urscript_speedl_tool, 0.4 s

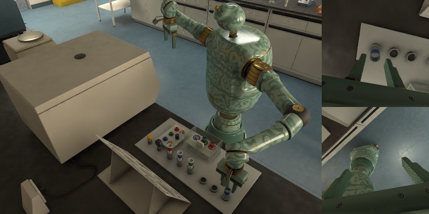R 33 628 1356, 0 100 0, -36 0 93, 110. L 246 887 547, 0 100 -1, -72 1 69, 40. Base. Camera 990, -2 64 77, 100 3 0

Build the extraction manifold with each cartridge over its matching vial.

speedl(in_tool([0.000, 0.000, 0.000, 0.00, 0.00, 0.00]), a=5) # right
rq_move(0) # right
speedl(in_tool([-0.001, -0.001, 0.061, 0.00, -0.01, 0.00]), a=5) # left
rq_move(162) # left
set_base([0.000, 0.000, 0.000])
